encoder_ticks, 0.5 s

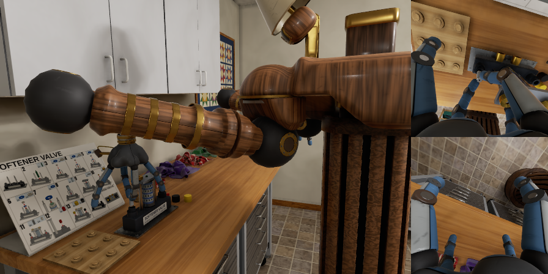R joints 15 101 82 117 76 92 -28, 248 -722 1133, 0 0 -100, 25 97 0, 195, tips 0 -110 179, 109 0 179, 0 109 179, -109 0 179. L joints 59 104 -89 123 -78 83 37, 565 239 1080, 0 0 -100, 89 -45 0, 9, tips 0 14 178, 116 0 176, 0 -15 178, -116 0 177. Torso joints 319. Base. Camera -104 876 1411, 50 -85 -15, -87 -50 -3
2216,3202,2977,3377,2914,3098,1724,195,0,-110,179,109,0,179,0,109,179,-109,0,179,2717,3231,1034,3447,1162,2990,2469,9,0,14,178,116,0,176,0,-15,178,-116,0,177,319,0,0,2048

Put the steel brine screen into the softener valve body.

2216,3202,2977,3377,2914,3098,1724,195,0,-110,179,109,0,179,0,109,179,-109,0,179,2716,3226,1024,3450,1151,2984,2472,0,0,8,174,116,0,176,0,-5,172,-115,0,177,319,0,0,2048
